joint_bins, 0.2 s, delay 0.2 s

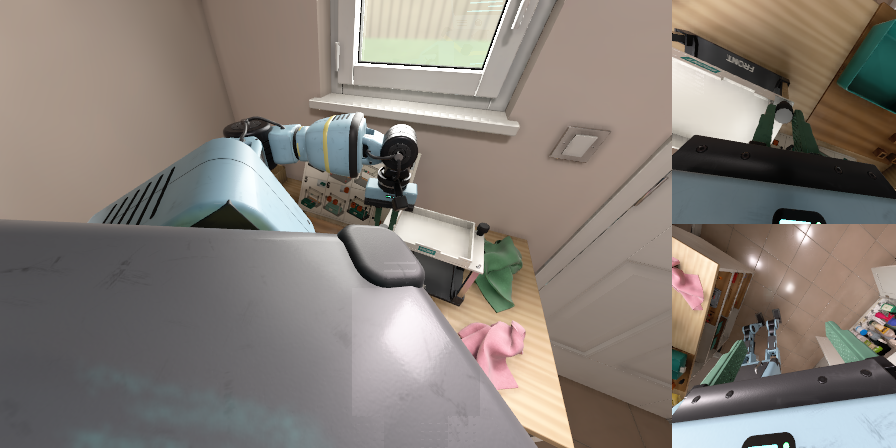R joints 149 58 -88 112 -55 113 -118, 350 -289 458, 1 1 -100, 0 -100 -1, 110. L joints 45 87 -23 120 -91 93 89, 358 450 194, 0 0 -100, -84 54 0, 24. Torso joints 460. Base. Head 72 42. Camera 106 80 584, 23 71 -67, 95 -31 0

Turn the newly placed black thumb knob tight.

128 128 128 128 128 128 128 255 127 128 129 128 128 127 43 33 128 128 128 128 128 128
